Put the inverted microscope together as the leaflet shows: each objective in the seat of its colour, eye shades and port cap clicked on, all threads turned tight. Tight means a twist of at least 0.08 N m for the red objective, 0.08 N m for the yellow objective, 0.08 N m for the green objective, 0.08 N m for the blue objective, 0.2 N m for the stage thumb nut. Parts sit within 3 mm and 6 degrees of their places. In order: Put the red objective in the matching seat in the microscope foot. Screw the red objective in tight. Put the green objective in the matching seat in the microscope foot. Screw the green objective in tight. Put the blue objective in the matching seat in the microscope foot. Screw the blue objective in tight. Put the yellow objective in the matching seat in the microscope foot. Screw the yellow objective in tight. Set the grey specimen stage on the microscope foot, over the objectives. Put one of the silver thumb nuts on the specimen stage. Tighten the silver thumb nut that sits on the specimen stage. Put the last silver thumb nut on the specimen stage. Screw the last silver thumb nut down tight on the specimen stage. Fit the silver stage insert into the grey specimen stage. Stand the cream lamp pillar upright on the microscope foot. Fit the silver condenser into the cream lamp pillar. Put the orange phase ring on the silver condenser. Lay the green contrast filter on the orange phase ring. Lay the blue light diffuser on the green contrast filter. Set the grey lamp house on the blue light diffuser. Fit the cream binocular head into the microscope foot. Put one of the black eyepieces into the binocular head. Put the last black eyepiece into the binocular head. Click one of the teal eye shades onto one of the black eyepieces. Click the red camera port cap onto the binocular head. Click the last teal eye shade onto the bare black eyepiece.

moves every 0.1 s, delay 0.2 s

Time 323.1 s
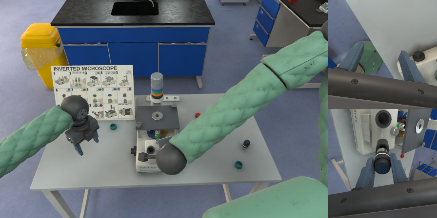C545 R512683375498576564472438573029e608561362 L434692386500600500561500579067e361648285

R501502503
R501503502
R501503502
R501503502
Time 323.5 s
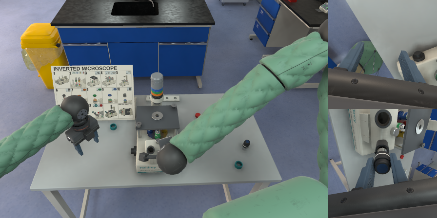C545 R512685377498576565471438573029e608562364 L434692386499600500561500579067e361648285

R501502502
R501502502
R501502502
R501503502
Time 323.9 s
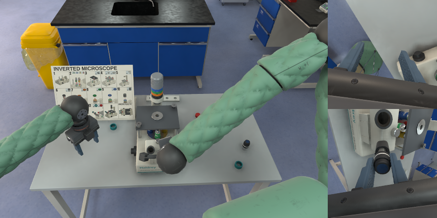C545 R512687378498576565471437573029e607563365 L434692386499600500561500579067e361648285

R501503502
R501503502
R501502502
R501502502
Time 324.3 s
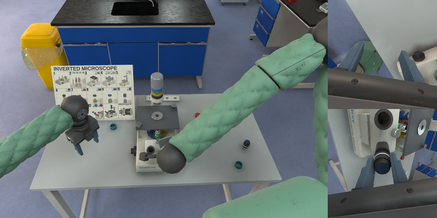C545 R512688380498576565471437573029e607564366 L434692386499600500561500579067e361648285

R501502502e494504504
R501503503e493504503
R501503503
R501502502
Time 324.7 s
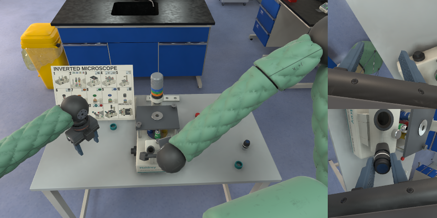C545 R512690381498576565471438573029e606564367 L434692386499600500561500579067e361648285

R501501501
hold
hold
R501499499
hold
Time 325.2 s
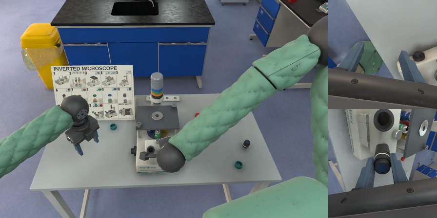C545 R512691382498576565471437573029e606565367 L434692386499600500561500579067e361648285

hold
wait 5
R501499499500500500512
hold
hold
